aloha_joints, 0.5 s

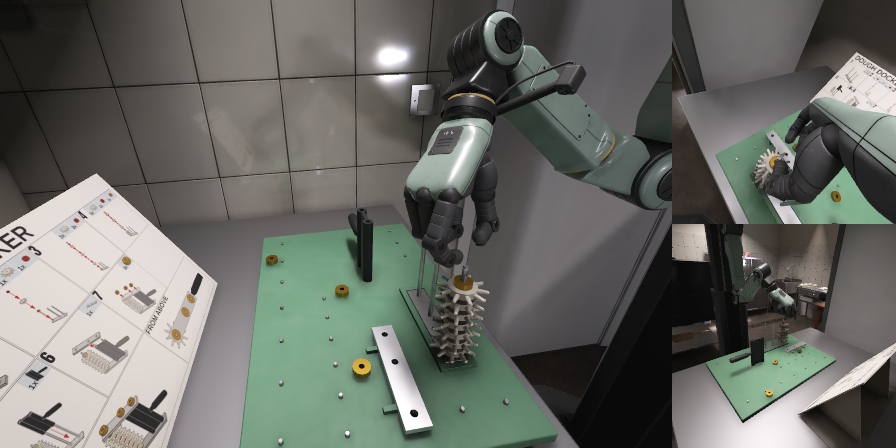R joints -3 4 124 29 -105 -16, 473 145 199, -22 14 -96, 78 62 -9, 20, tips 23 29 129, 23 83 131, 8 53 89, -13 49 79. Torso joints 816. Base. Camera 631 481 422, 2 -89 -46, -100 0 -4
[-0.058, 0.074, 2.156, 0.509, -1.827, -0.285, 0.17, 0.023, 0.029, 0.129, 0.023, 0.083, 0.131, 0.008, 0.053, 0.089, -0.013, 0.049, 0.079, 0.816, 0.000, 0.000, 0.000]

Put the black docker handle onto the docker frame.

[-0.058, 0.075, 2.155, 0.509, -1.826, -0.286, 0.93, 0.021, -0.011, 0.148, 0.028, 0.123, 0.150, 0.007, 0.117, 0.150, -0.013, 0.049, 0.079, 0.816, 0.000, 0.000, 0.000]
